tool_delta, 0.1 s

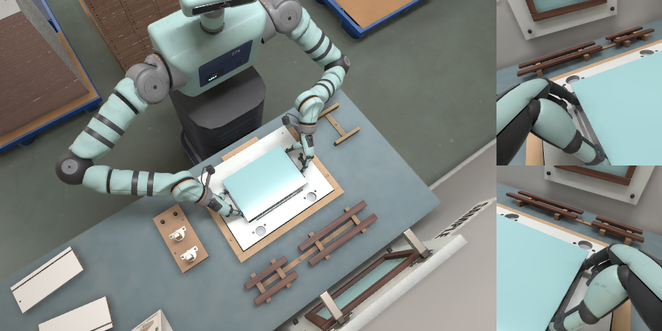R -42 992 230, 44 84 32, 57 1 -82, 52, tips 15 -7 103, 13 80 106, 5 37 63. L 162 988 373, -45 84 -31, -57 0 82, 56, tips 13 11 103, 13 -79 106, 5 -37 63. Base. Camera 1027, 0 94 34, 100 0 0

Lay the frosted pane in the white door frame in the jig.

R502500502500500499499t504500500i503500500m500500500 L499500502500500499485t509496501i501500500m500500500 B500500500
